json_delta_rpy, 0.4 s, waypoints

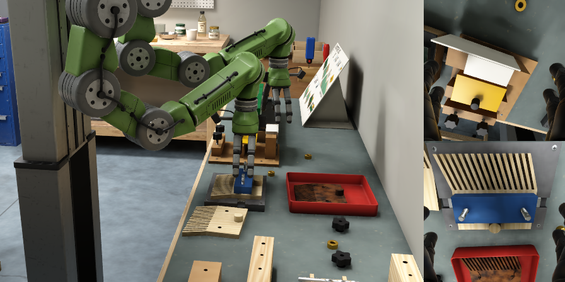R 366 77 94, 1 0 -100, -2 100 0, 126, tips 18 -83 141, 18 83 141, -18 83 142, -18 -83 142. L 443 407 144, 0 0 -100, 32 -95 0, 126, tips 18 74 147, 18 -74 147, -18 -74 147, -18 74 147. Base. Camera 444 -1295 620, -11 94 -32, 99 12 1

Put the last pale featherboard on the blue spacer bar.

{"right": {"position": {"x": -19.2, "y": -66.1, "z": 22.9}, "rotation": {"roll": -0.2, "pitch": 0.4, "yaw": 31.3}, "thumb": {"thumb_x": 0.0, "thumb_y": 0.9, "thumb_z": 0.5}, "index": {"index_x": 0.0, "index_y": 0.1, "index_z": -0.1}, "middle": {"middle_x": 0.0, "middle_y": -0.4, "middle_z": -0.3}, "ring": {"ring_x": 0.0, "ring_y": 0.3, "ring_z": -0.1}}, "left": {"position": {"x": -0.2, "y": -0.1, "z": 0.2}}, "base": {"forward": 0.1, "left": 0.0, "turn_left": 0.0}}
